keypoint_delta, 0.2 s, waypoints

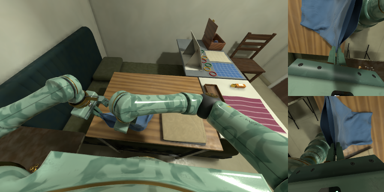R -88 438 177, -17 97 15, 25 -11 96, 5. L -228 437 224, 13 99 8, -27 11 -96, 5. Base. Camera 1476, 0 79 61, 100 0 0

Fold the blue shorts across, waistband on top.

R501500512503500505500501496 L502500512501500505498501496 B500500500
